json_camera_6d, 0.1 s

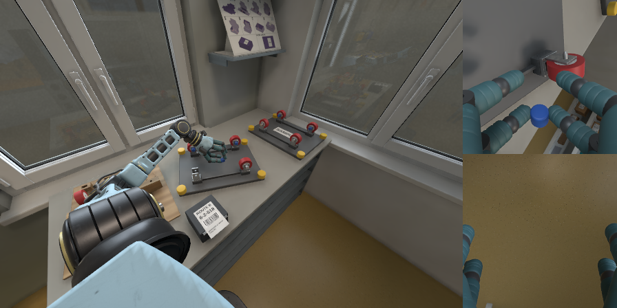R 328 676 278, 0 75 66, 57 -54 62, 112, tips 19 -66 131, 19 66 131, -19 66 131, -19 -66 131. L -43 11 717, 71 48 51, 70 -56 -45, 27, tips 18 22 131, 19 -22 131, -19 -15 130, -19 15 130. Base. Head 44 41. Camera 1267, 0 -76 -65
{"right": {"position": [0.328, 0.676, 0.278], "rotation": [-0.820, -0.374, 0.434, 0.573, -0.541, 0.616], "gripper": 0.112, "thumb": [0.019, -0.066, 0.131], "index": [0.019, 0.066, 0.131], "middle": [-0.019, 0.066, 0.131], "ring": [-0.019, -0.066, 0.131]}, "left": {"position": [-0.043, 0.011, 0.717], "rotation": [-0.064, -0.676, 0.734, 0.698, -0.556, -0.452], "gripper": 0.027, "thumb": [0.018, 0.022, 0.131], "index": [0.019, -0.022, 0.131], "middle": [-0.019, -0.015, 0.130], "ring": [-0.019, 0.015, 0.130]}, "base": [0.000, 0.000, 0.000], "head": [0.769, 0.712]}

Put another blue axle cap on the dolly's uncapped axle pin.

{"right": {"position": [0.328, 0.676, 0.278], "rotation": [-0.820, -0.374, 0.434, 0.572, -0.541, 0.616], "gripper": 0.112, "thumb": [0.019, -0.066, 0.131], "index": [0.019, 0.066, 0.131], "middle": [-0.019, 0.066, 0.131], "ring": [-0.019, -0.066, 0.131]}, "left": {"position": [0.011, -0.007, 0.750], "rotation": [-0.041, -0.564, 0.825, 0.691, -0.613, -0.385], "gripper": 0.027, "thumb": [0.018, 0.022, 0.131], "index": [0.019, -0.022, 0.131], "middle": [-0.019, -0.005, 0.126], "ring": [-0.019, 0.004, 0.126]}, "base": [0.000, 0.000, 0.000], "head": [0.766, 0.714]}
